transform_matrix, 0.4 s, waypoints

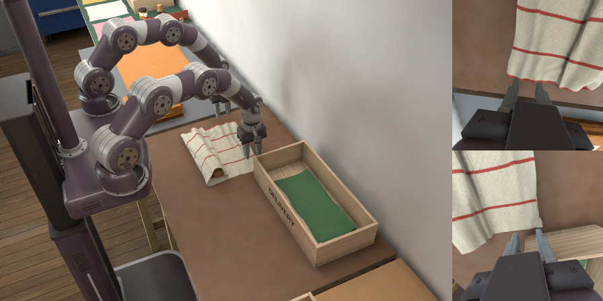R 522 -3 879, 0 0 -100, 100 0 0, 35. L 514 278 877, 0 0 -100, -100 0 0, 35. Base. Camera 67 -1070 1923, 24 71 -66, 93 -37 -6
right matrix: -0.004 1.000 0.003 0.522 1.000 0.004 -0.004 -0.003 -0.004 0.003 -1.000 0.879; gripper: 0.035
left matrix: -0.001 -1.000 0.000 0.514 -1.000 0.001 -0.005 0.278 0.005 0.000 -1.000 0.877; gripper: 0.035
base: 0.000 0.000 0.000

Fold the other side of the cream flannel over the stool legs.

right matrix: -0.004 1.000 0.008 0.552 1.000 0.004 -0.004 -0.003 -0.004 0.008 -1.000 0.890
left matrix: -0.001 -1.000 0.004 0.548 -1.000 0.001 -0.006 0.277 0.006 -0.004 -1.000 0.886
